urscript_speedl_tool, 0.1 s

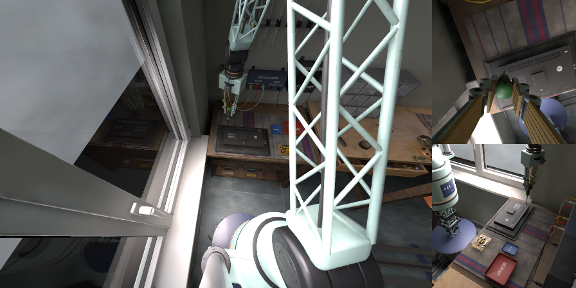R 85 642 662, 0 100 0, 86 0 -52, 31. Camera 882, 0 84 54, 100 0 0

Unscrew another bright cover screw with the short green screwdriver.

speedl(in_tool([0.000, 0.002, 0.000, -0.01, 0.01, -1.60]), a=5)
rq_move(254)
